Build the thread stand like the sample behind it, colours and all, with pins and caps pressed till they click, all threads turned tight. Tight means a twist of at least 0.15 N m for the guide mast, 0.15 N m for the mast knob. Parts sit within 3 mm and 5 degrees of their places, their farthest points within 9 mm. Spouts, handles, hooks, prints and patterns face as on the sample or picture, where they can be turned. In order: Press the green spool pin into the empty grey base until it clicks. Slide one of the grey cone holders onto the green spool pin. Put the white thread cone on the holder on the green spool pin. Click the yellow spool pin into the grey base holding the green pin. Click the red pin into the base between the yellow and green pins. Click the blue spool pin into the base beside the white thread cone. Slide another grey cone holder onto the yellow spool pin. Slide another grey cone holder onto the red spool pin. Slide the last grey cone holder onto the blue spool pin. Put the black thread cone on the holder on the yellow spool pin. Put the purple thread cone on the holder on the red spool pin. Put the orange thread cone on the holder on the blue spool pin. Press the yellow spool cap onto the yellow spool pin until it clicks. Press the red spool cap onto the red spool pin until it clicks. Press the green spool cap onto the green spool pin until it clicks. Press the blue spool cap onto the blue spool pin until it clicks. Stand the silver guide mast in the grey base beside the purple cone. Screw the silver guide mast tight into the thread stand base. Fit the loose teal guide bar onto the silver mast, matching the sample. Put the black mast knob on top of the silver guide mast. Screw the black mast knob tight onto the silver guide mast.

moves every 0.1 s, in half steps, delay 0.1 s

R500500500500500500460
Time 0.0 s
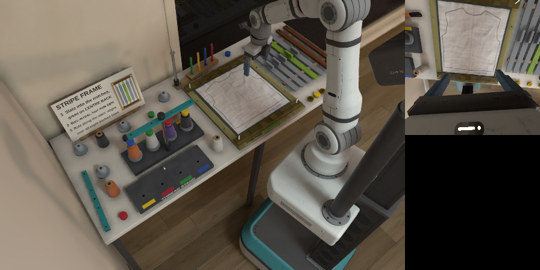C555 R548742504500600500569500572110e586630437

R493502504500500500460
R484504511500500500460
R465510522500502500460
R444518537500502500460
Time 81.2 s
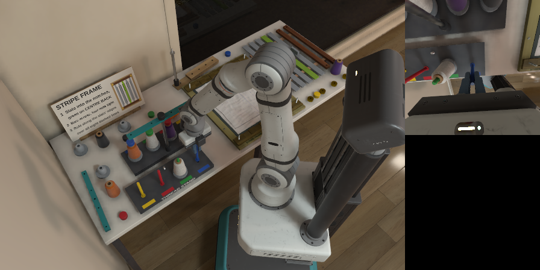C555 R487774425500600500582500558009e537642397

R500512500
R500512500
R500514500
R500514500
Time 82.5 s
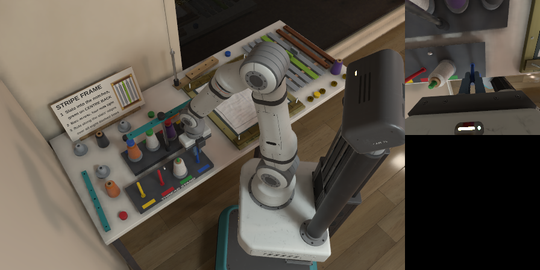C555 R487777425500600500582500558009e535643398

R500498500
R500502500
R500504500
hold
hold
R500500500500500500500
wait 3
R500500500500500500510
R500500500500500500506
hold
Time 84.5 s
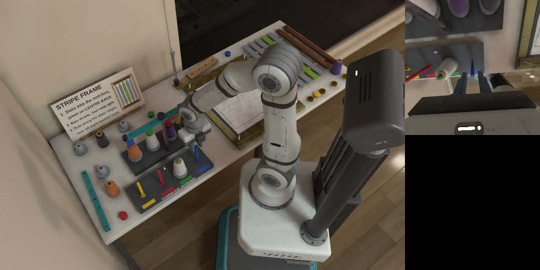C555 R487766425500600500582500558034e544641393

R462470484
R442470473
R424472459
R411480450
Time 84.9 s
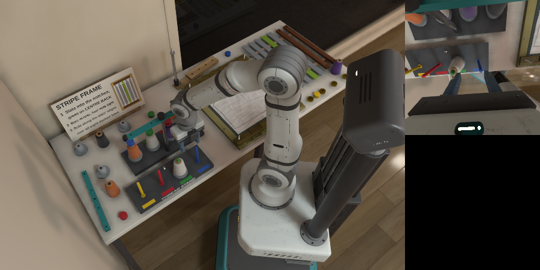C555 R478759421500600500582499558054e542641392

R408490445
R406498446
R406504446
R404512448
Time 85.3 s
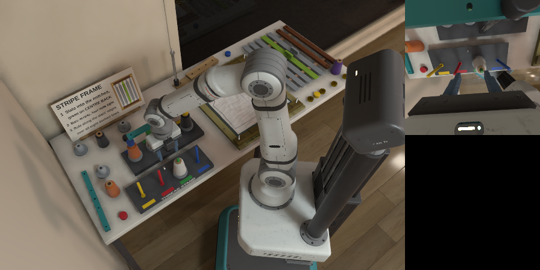C555 R457757409501600500582499558054e528644392

R403518452
R401524459
R398528470
R398532483
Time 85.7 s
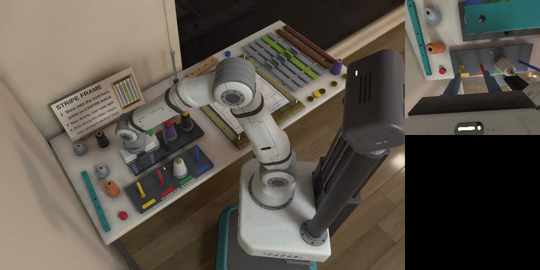C555 R439761400501600500582499558054e514649391

R398534500
R399538516
R405542531
R411546546
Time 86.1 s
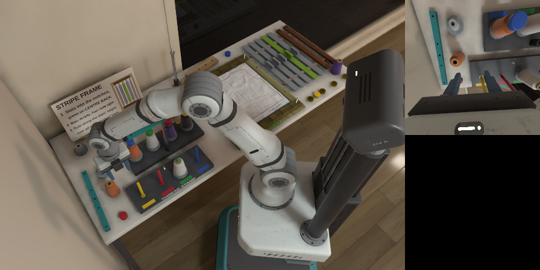C555 R414769399501600500581499558054e491664393

R419548558
R428550562
R442548558
R454540550
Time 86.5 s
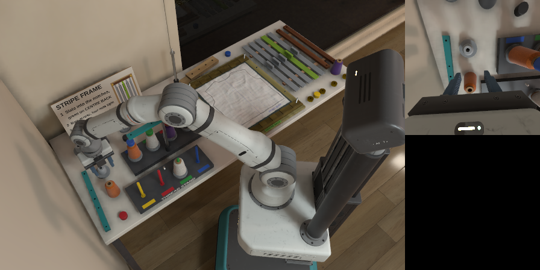C555 R399778409501600500582499558054e479675398

R469530538
R482524524
R493520510
R499516504
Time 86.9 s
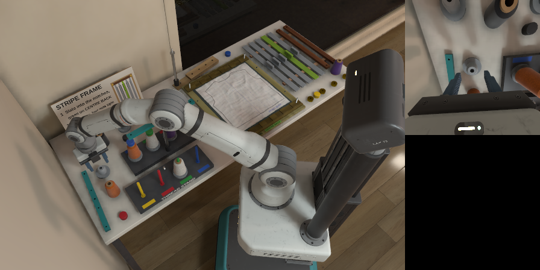C555 R391785418501600500582500558054e473685402

R502510499
R502502499
hold
hold
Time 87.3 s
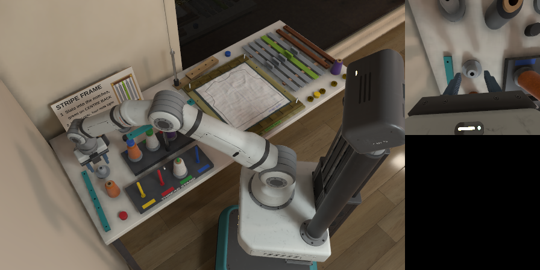C555 R391788418500600500582500558054e472686403

hold
R499506498
R499512498
R501520498
R501526498
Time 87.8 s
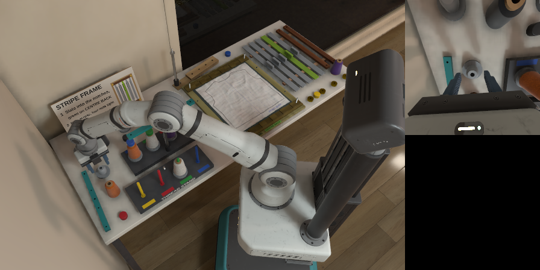C555 R391790418500600500582500558054e472687402

R501522498
R499514498
R500506500
hold
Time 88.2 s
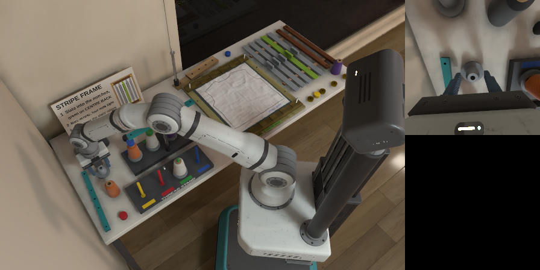C555 R391794417500600500582500558054e470689403

hold
R500498500500500500460
R500498500500500500460
R500498500500500500460
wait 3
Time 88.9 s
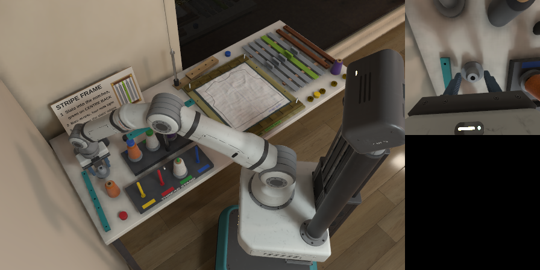C555 R391794417500600500582500558044e470689403

R500500500500500500460
R502500499500500500464
hold
R500500500
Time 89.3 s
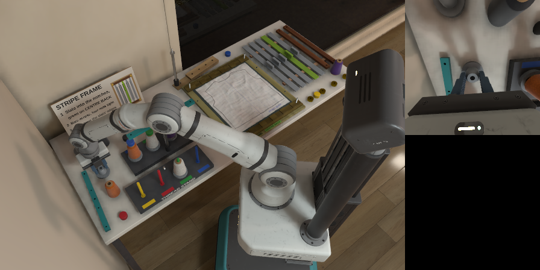C555 R391794417500600500582500558031e470689403

R500498500
R500488500
R502472499
R509446495
R520428488
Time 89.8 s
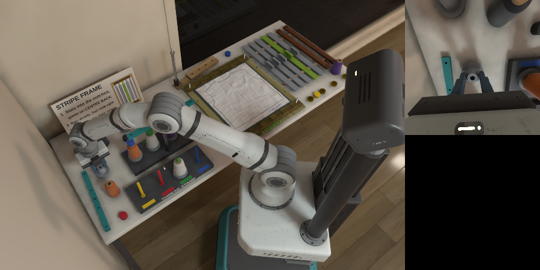C555 R391790417500600500582500558031e473685402

R535418478
R551418467
R563426459500500500500
R572436455
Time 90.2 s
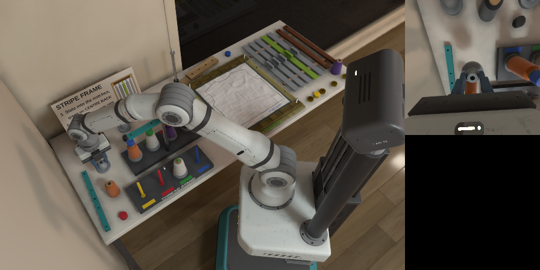C555 R400772412500600500582500558031e484670398

R578444451
R579448449
R581456448
R583464448
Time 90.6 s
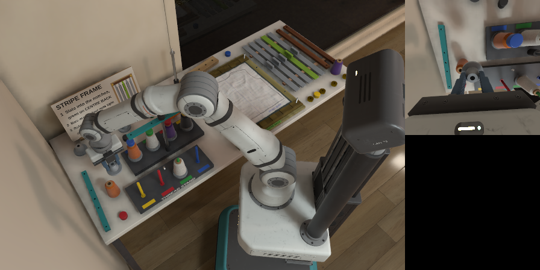C555 R417760401499600500582500558031e501656392

R578478451
R567490456
R549504467
R533512478
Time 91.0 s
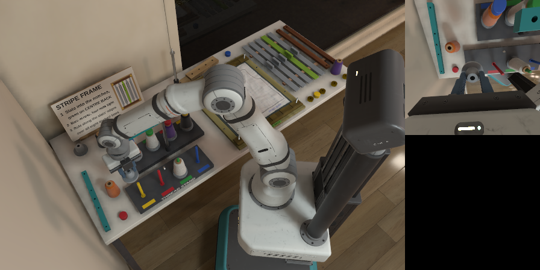C555 R433756391500600500582500558031e513649388

R516516489
R505516496
R500512500
hold
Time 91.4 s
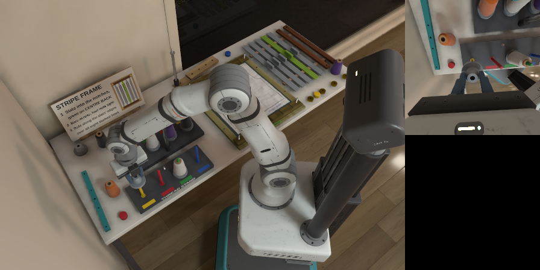C555 R436760389500600500582500558031e513649387

hold
hold
R500502500
R500506500
R502510499
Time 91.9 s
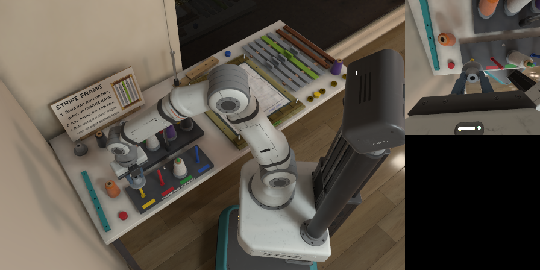C555 R436760389500600500582500558031e513649387

R500514500
R500524500
R500536500
R502552499
